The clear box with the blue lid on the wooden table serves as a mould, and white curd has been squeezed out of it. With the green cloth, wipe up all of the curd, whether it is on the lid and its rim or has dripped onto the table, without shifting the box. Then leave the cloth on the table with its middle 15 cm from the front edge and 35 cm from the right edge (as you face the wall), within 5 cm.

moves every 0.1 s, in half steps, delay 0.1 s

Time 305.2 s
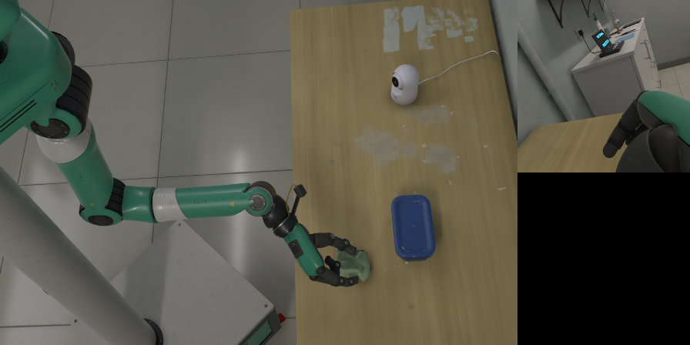C560 R507879397581559499499500400037t521519653i521597654m509555592

R501466483t500492500i500508500
R500486492t500493500
hold
hold
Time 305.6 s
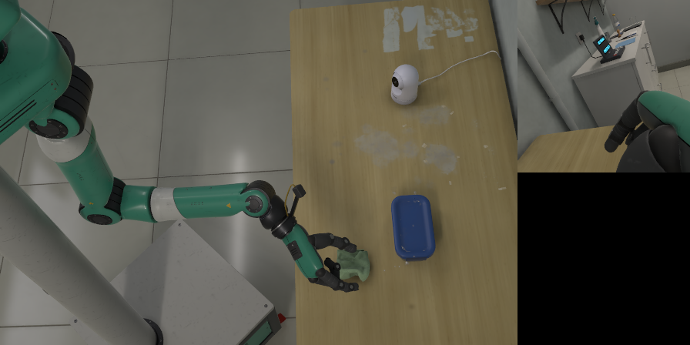C560 R507875394581559499499500400049t521511653i521605654m509555592

hold
hold
hold
hold
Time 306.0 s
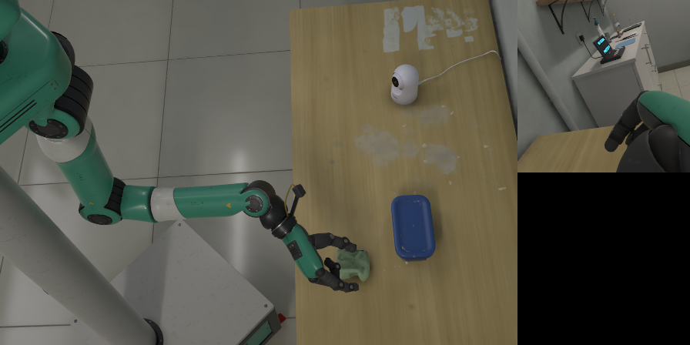C560 R507875394581559499499500400049t521511653i521605654m509555592

hold
hold
hold
hold
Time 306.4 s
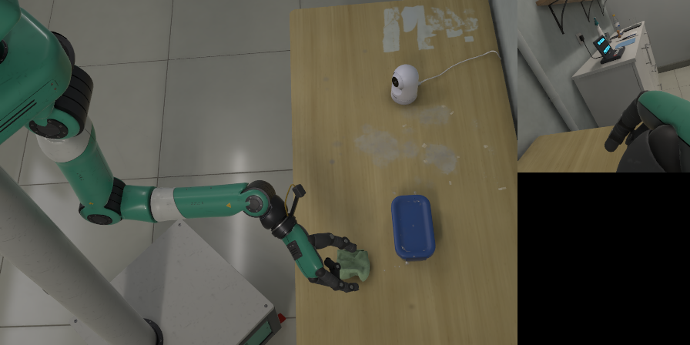C560 R507875394581559499499500400049t521511653i521605654m509555592

hold
hold
hold
hold
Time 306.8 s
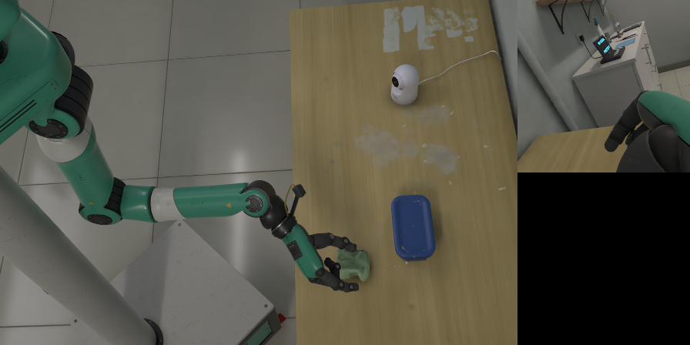C560 R507875394581559499499500400049t521511653i521605654m509555592

hold
hold
hold
hold
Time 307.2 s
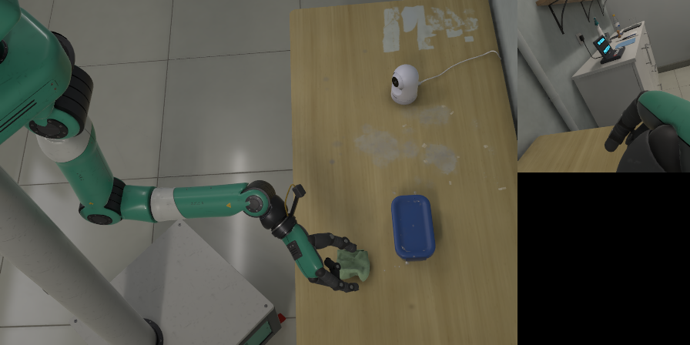C560 R507875394581559499499500400049t521511653i521605654m509555592

done
